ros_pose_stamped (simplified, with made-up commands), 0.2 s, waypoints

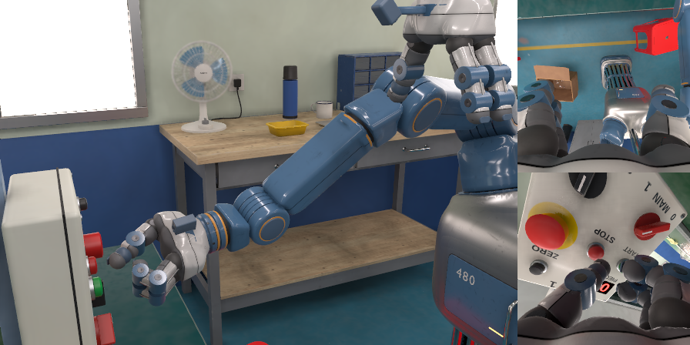R 816 -40 1069, 99 12 -9, -15 85 -50, 8, tips 0 -3 116, 15 27 95, -15 28 95. L 479 164 1299, 0 0 -100, 0 -100 0, 115, tips 0 72 116, 15 -71 117, -15 -71 117. Camera 886 600 1380, -37 -88 -29, -92 39 -1
right_pose: {position: {x: 0.8163, y: -0.0399, z: 1.0687}, orientation: {x: -0.235, y: 0.700, z: -0.133, w: 0.661}}
right_gripper: {position: 0.0083}
right_thumb: {thumb_x: 0.0000, thumb_y: -0.0033, thumb_z: 0.1157}
right_index: {index_x: 0.0154, index_y: 0.0275, index_z: 0.0949}
right_middle: {middle_x: -0.0154, middle_y: 0.0276, middle_z: 0.0954}
left_pose: {position: {x: 0.4790, y: 0.1643, z: 1.2989}, orientation: {x: -1.000, y: 0.000, z: 0.000, w: 0.000}}
left_gripper: {position: 0.1146}
left_thumb: {thumb_x: 0.0000, thumb_y: 0.0720, thumb_z: 0.1156}
left_index: {index_x: 0.0152, index_y: -0.0707, index_z: 0.1173}
left_middle: {middle_x: -0.0152, middle_y: -0.0707, middle_z: 0.1173}

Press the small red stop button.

right_pose: {position: {x: 0.8281, y: -0.0490, z: 1.0681}, orientation: {x: -0.235, y: 0.700, z: -0.133, w: 0.661}}
right_gripper: {position: 0.0063}
right_thumb: {thumb_x: 0.0000, thumb_y: -0.0009, thumb_z: 0.1145}
right_index: {index_x: 0.0154, index_y: 0.0272, index_z: 0.0951}
right_middle: {middle_x: -0.0153, middle_y: 0.0277, middle_z: 0.0954}
left_pose: {position: {x: 0.4791, y: 0.1647, z: 1.2988}, orientation: {x: -1.000, y: 0.000, z: 0.000, w: 0.000}}
